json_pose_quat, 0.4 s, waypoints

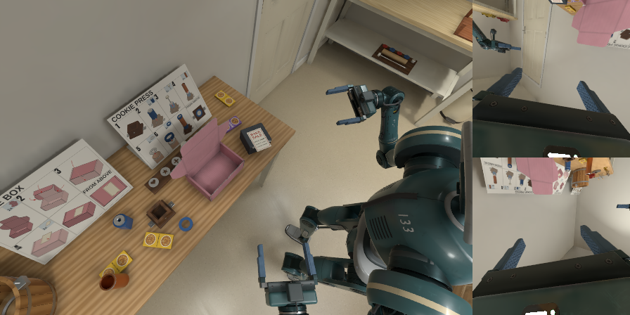R 346 -284 396, 79 61 -7, -62 77 -17, 110. L 338 227 384, 49 -87 -7, 87 49 6, 110. Base. Camera 450 340 1002, 17 -42 -89, -89 -45 5
{"right": {"position": [0.346, -0.284, 0.396], "rotation": [0.662, -0.297, 0.668, 0.166], "gripper": 0.110}, "left": {"position": [0.338, 0.227, 0.384], "rotation": [0.599, 0.387, 0.620, -0.327], "gripper": 0.110}, "base": [0.000, 0.000, 0.000]}

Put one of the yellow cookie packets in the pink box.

{"right": {"position": [0.347, -0.285, 0.395], "rotation": [0.661, -0.297, 0.668, 0.167]}, "left": {"position": [0.339, 0.227, 0.384], "rotation": [0.598, 0.387, 0.621, -0.328]}, "base": [0.107, -0.013, -0.117]}
